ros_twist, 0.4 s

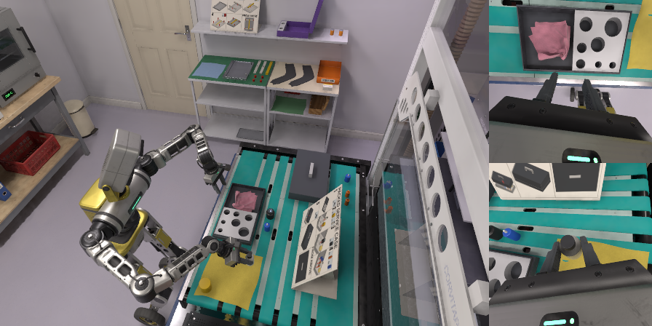R 645 -48 101, 70 25 -67, 34 -94 0, 37. L 425 241 182, 26 1 -97, -17 -98 -5, 48. Base. Camera 848 -677 1370, -21 67 -71, 96 27 -4

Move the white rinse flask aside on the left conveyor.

right_twist: {linear: {x: 0.054, y: 0.218, z: -0.011}, angular: {x: 0.00, y: 0.00, z: 0.00}}
right_gripper: {position: 0.033}
left_twist: {linear: {x: 0.000, y: 0.000, z: 0.000}, angular: {x: 0.00, y: 0.00, z: 0.00}}
left_gripper: {position: 0.048}
cmd_vel: {linear: {x: 0.000, y: 0.000}, angular: {z: 0.000}}
